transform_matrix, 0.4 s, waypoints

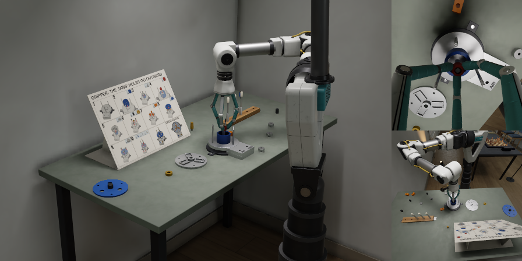R 404 -390 95, 0 0 -100, -91 42 0, 16, tips 0 -13 199, 14 9 199, -11 7 199. Base. Camera -204 1749 1043, 29 -87 -40, -95 -32 1
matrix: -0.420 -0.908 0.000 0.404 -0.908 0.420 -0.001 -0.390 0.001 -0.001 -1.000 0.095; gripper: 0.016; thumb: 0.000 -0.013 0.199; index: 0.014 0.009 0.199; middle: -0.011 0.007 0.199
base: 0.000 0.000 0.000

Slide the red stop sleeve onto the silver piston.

matrix: -0.418 -0.909 0.001 0.404 -0.909 0.418 -0.001 -0.390 0.001 -0.001 -1.000 0.083; gripper: 0.001; thumb: 0.000 -0.005 0.196; index: 0.000 0.001 0.194; middle: 0.002 0.001 0.194
